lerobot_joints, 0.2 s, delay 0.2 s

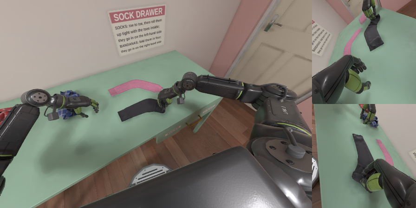R joints 61 61 -73 113 78 -53 -7, 434 -188 221, -4 -4 -100, 56 83 -5, 0, tips 16 45 122, 20 59 126, 4 57 125, -12 53 122, -28 54 110. L joints 44 46 -38 90 83 -75 -41, 507 224 232, 1 0 -100, -39 92 0, 38, tips 15 -20 124, 21 -73 125, 4 -73 126, -12 -73 122, -28 -76 109. Torso joints 400. Base. Head -18 52. Camera 94 -24 724, 58 -19 -79, -31 -95 0
{"right_j1.pos": 61.0, "right_j2.pos": 61.0, "right_j3.pos": -73.4, "right_j4.pos": 113.0, "right_j5.pos": 77.9, "right_j6.pos": -53.1, "right_j7.pos": -6.6, "right_grip.pos": 0, "right_thumb_x.pos": 15.9, "right_thumb_y.pos": 44.7, "right_thumb_z.pos": 121.5, "right_index_x.pos": 20.3, "right_index_y.pos": 59.2, "right_index_z.pos": 125.6, "right_middle_x.pos": 4.1, "right_middle_y.pos": 56.7, "right_middle_z.pos": 125.0, "right_ring_x.pos": -12.4, "right_ring_y.pos": 52.7, "right_ring_z.pos": 122.0, "right_little_x.pos": -27.8, "right_little_y.pos": 54.2, "right_little_z.pos": 109.6, "left_j1.pos": 44.3, "left_j2.pos": 45.8, "left_j3.pos": -37.6, "left_j4.pos": 90.4, "left_j5.pos": 82.8, "left_j6.pos": -75.1, "left_j7.pos": -41.1, "left_grip.pos": 40, "left_thumb_x.pos": 15.0, "left_thumb_y.pos": -20.4, "left_thumb_z.pos": 124.2, "left_index_x.pos": 21.4, "left_index_y.pos": -73.2, "left_index_z.pos": 125.0, "left_middle_x.pos": 4.1, "left_middle_y.pos": -73.5, "left_middle_z.pos": 125.5, "left_ring_x.pos": -12.2, "left_ring_y.pos": -73.1, "left_ring_z.pos": 121.7, "left_little_x.pos": -27.7, "left_little_y.pos": -75.5, "left_little_z.pos": 109.4, "t1.pos": 399.9, "forward.pos": 0.0, "left.pos": 0.0, "turn_left.pos": 0.0, "pan.pos": -17.9, "tilt.pos": 52.0}

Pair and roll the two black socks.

{"right_j1.pos": 70.7, "right_j2.pos": 48.2, "right_j3.pos": -76.1, "right_j4.pos": 105.7, "right_j5.pos": 78.3, "right_j6.pos": -74.0, "right_j7.pos": -1.9, "right_grip.pos": 0, "right_thumb_x.pos": 18.9, "right_thumb_y.pos": 69.9, "right_thumb_z.pos": 108.8, "right_index_x.pos": 19.8, "right_index_y.pos": 39.6, "right_index_z.pos": 117.5, "right_middle_x.pos": 4.5, "right_middle_y.pos": 48.5, "right_middle_z.pos": 121.2, "right_ring_x.pos": -12.4, "right_ring_y.pos": 51.9, "right_ring_z.pos": 122.0, "right_little_x.pos": -27.8, "right_little_y.pos": 53.1, "right_little_z.pos": 109.6, "left_j1.pos": 44.2, "left_j2.pos": 45.8, "left_j3.pos": -37.5, "left_j4.pos": 90.5, "left_j5.pos": 82.9, "left_j6.pos": -75.1, "left_j7.pos": -41.1, "left_grip.pos": 40, "left_thumb_x.pos": 15.4, "left_thumb_y.pos": -20.9, "left_thumb_z.pos": 124.2, "left_index_x.pos": 21.4, "left_index_y.pos": -73.3, "left_index_z.pos": 125.0, "left_middle_x.pos": 4.1, "left_middle_y.pos": -73.5, "left_middle_z.pos": 124.9, "left_ring_x.pos": -12.2, "left_ring_y.pos": -73.2, "left_ring_z.pos": 121.7, "left_little_x.pos": -27.6, "left_little_y.pos": -76.0, "left_little_z.pos": 109.3, "t1.pos": 399.9, "forward.pos": 0.1, "left.pos": 0.2, "turn_left.pos": 0.0, "pan.pos": -17.9, "tilt.pos": 52.0}
